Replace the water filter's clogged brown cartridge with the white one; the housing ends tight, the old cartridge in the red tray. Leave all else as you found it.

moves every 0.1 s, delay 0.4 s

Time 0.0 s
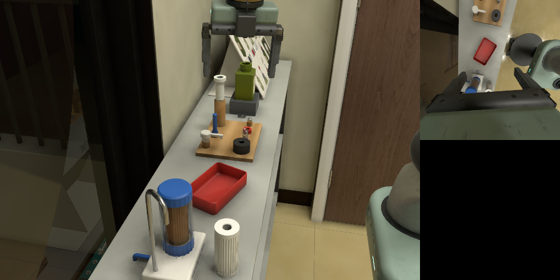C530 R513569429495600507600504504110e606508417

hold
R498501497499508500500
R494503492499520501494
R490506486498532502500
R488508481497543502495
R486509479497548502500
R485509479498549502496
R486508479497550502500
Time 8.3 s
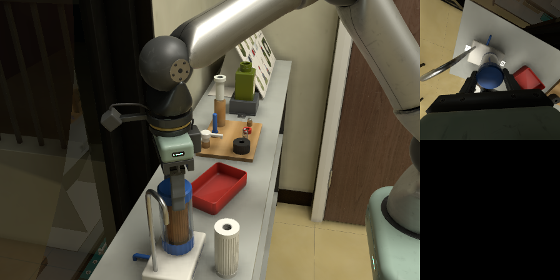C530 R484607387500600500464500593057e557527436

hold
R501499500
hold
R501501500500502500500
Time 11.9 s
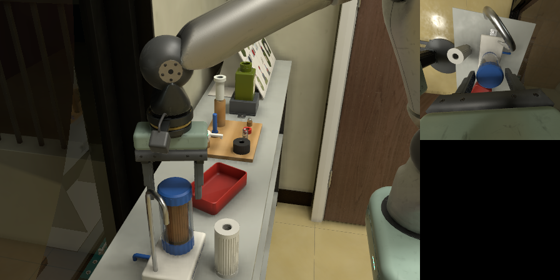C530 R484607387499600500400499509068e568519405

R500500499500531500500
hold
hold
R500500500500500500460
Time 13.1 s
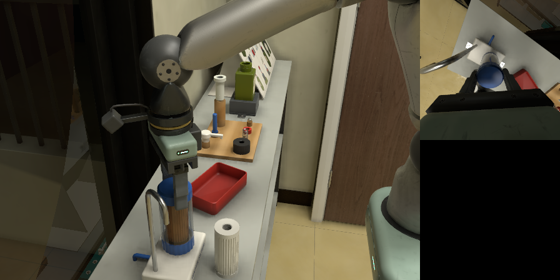C530 R484607387500600500462500592057e569519402

R500500500501447500500
R500500500501446500500
R500500500500446501500
R500500500500447501500
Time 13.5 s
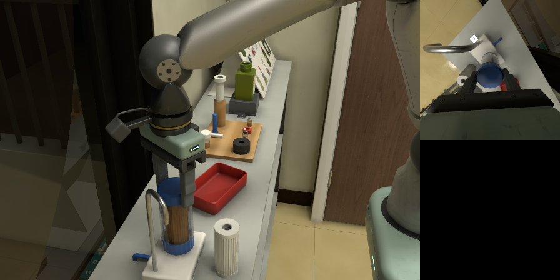C530 R484607387500600499426500567057e569519403

R500500500500447501500
R500500500500446501500
R500500500500446501500
R499500500500446501500
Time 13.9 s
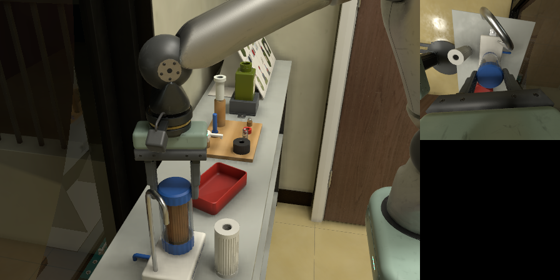C530 R484607387500600500400500492057e568519407

R499500500500446501500
R499500500500446501500
R500500500500446501500
R500500500500446501500
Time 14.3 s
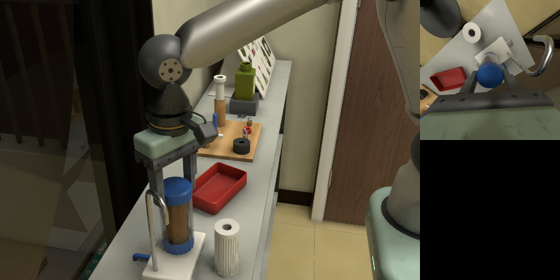C530 R485607387500600500438500422057e567519410

R500500500500446500500
R499500500500446500500
R500500500500447500500e496502513
R500500499500446500500
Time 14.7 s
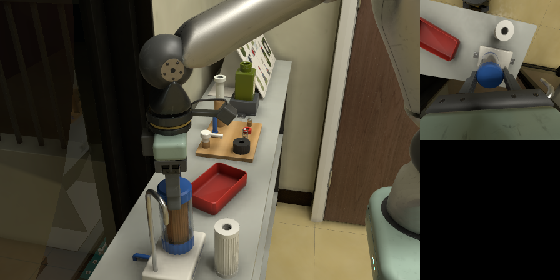C530 R485607387500600500515500401057e566519413

R500500499500446500500
R500500499500447500500
R500499500500446500500
R500499500500446500500
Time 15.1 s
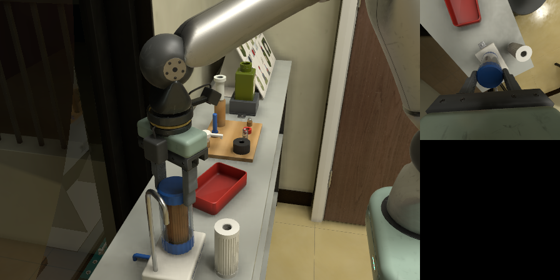C530 R484606387500600500582500443057e565520418

R500499499500446500500
R500498499500446500500
R500498499500446500500
R500498500500446500500
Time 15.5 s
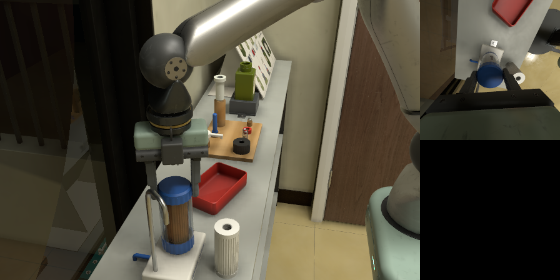C530 R484606387500600500598500522057e563521423

R500498500500447500500
R500497500500447500500
R500497500500446500500
R500497500500450500500
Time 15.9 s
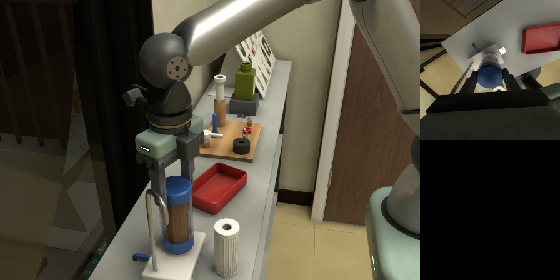C530 R484606387500600500551500586057e561523428

R500497500500469500500
hold
hold
hold
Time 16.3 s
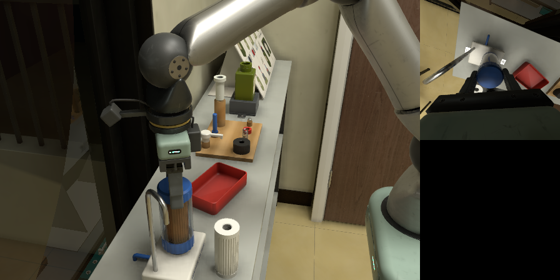C530 R484606387500600500472500596057e559526434

R500497500500500500511
hold
hold
R500500500500500500500
R500501500500506500500
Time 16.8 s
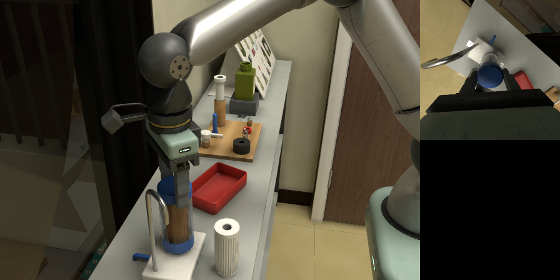C530 R484606387500600500456500590057e558527436

R501501500500517500500
R501501500500531500500
R500500500500544500500
R500500500500551500500
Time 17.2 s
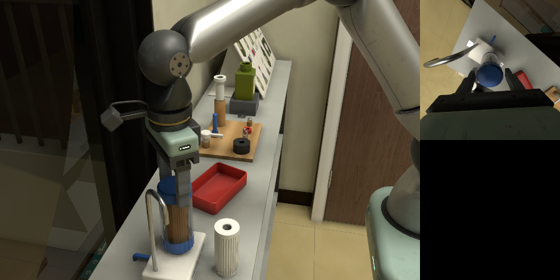C530 R484605387500600500456500590068e558527436

R500500500500554500500
R500500500500554500500
R500500500500554500500
R500500500500553500500
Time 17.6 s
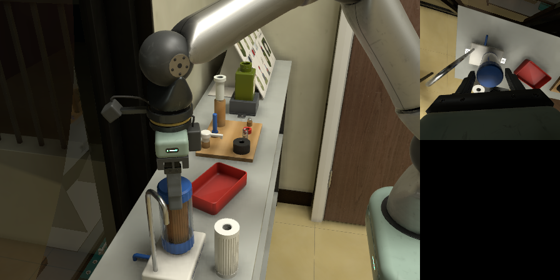C530 R484605387500600500498500600068e560525432

R500500500500554500500
R500500500500554500500
R500501500500553500500
R500500500500553500500
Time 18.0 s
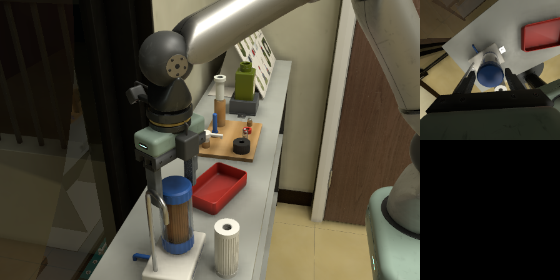C530 R484605387500600500572500569068e562522426

R500500500500554500500
R500500500500554500500
R500501500499554500500
R500500500499554500500
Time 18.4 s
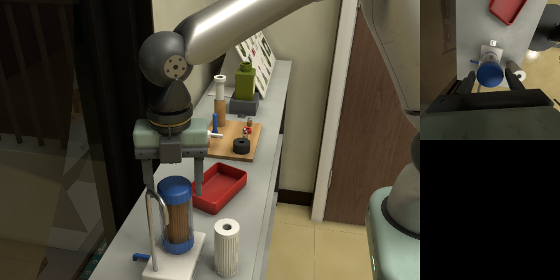C530 R484606387500600500600500495068e564520421

R500500500500554500500
R500500500500553500500
R500500500500553500500
R500500500500554500500
